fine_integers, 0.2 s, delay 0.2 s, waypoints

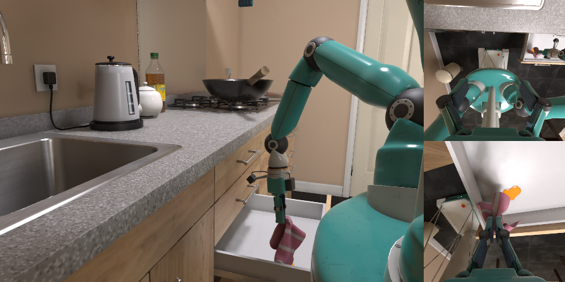R 343 -426 658, -12 10 -99, -18 -98 -8, 2. L 371 -8 1215, 0 0 -100, 0 -100 0, 96. Camera 206 532 1103, 35 -91 -21, -93 -36 0
34339,-42617,65766,-30345,2652,2009,215,37115,-759,121514,31413,-2,-14,9600

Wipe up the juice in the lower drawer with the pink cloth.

34809,-42438,64266,-30333,2687,1951,0,37098,-766,121523,31414,-3,-9,9600
